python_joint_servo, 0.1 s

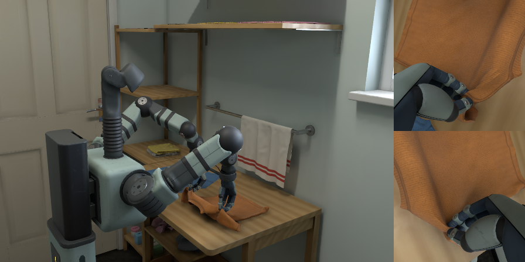R joints 131 25 56 108 64 -28 -31, 418 -141 77, -54 -20 -82, 78 26 -57, 0, tips 13 37 102, 19 48 105, 4 46 104, -10 43 102. L joints 130 13 57 102 59 -32 -23, 421 64 81, -53 20 -82, -77 29 57, 0, tips 14 -36 103, 18 -48 105, 3 -47 105, -10 -43 102. Torso joints 566. Base. Camera -437 -1176 726, 56 79 -25, 82 -58 1
right.servo_j([2.287, 0.443, 0.969, 1.882, 1.120, -0.489, -0.539])
right.gripper.move(0.000)
right.move_thumb(0.013, 0.037, 0.102)
right.move_index(0.019, 0.048, 0.105)
right.move_middle(0.004, 0.046, 0.104)
right.move_ring(-0.010, 0.043, 0.102)
left.servo_j([2.278, 0.224, 1.002, 1.778, 1.030, -0.551, -0.402])
left.gripper.move(0.000)
left.move_thumb(0.014, -0.036, 0.103)
left.move_index(0.018, -0.048, 0.105)
left.move_middle(0.003, -0.047, 0.105)
left.move_ring(-0.010, -0.043, 0.102)
torso.move(0.566)
base.move(0.000, 0.000, 0.000)

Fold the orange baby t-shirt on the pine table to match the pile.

right.servo_j([2.279, 0.477, 0.965, 1.936, 1.097, -0.426, -0.514])
right.move_thumb(0.015, 0.050, 0.096)
right.move_index(0.017, 0.037, 0.101)
right.move_middle(0.003, 0.043, 0.103)
left.servo_j([2.266, 0.237, 1.007, 1.824, 1.012, -0.492, -0.366])
left.move_thumb(0.015, -0.050, 0.096)
left.move_index(0.017, -0.038, 0.101)
left.move_middle(0.004, -0.043, 0.102)
